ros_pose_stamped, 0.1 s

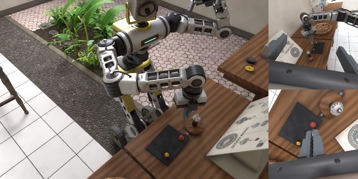R 518 -151 155, 0 -1 -100, 49 87 -1, 3. L 278 158 427, 48 -85 -19, -83 -38 -41, 110. Base. Camera 815 -620 835, -57 41 -71, 61 80 -2
right_pose: {position: {x: 0.5178, y: -0.1506, z: 0.1552}, orientation: {x: 0.253, y: 0.967, z: -0.004, w: 0.000}}
right_gripper: {position: 0.0033}
left_pose: {position: {x: 0.2781, y: 0.1580, z: 0.4273}, orientation: {x: 0.568, y: -0.524, z: 0.605, w: 0.193}}
left_gripper: {position: 0.1100}
base: {forward: 0.0000, left: 0.0000, turn_left: 0.000}

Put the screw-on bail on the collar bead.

right_pose: {position: {x: 0.5243, y: -0.1066, z: 0.1562}, orientation: {x: 0.129, y: 0.992, z: -0.001, w: -0.003}}
right_gripper: {position: 0.0000}
left_pose: {position: {x: 0.2782, y: 0.1579, z: 0.4279}, orientation: {x: 0.568, y: -0.524, z: 0.605, w: 0.193}}
base: {forward: -0.0001, left: 0.0000, turn_left: 0.000}
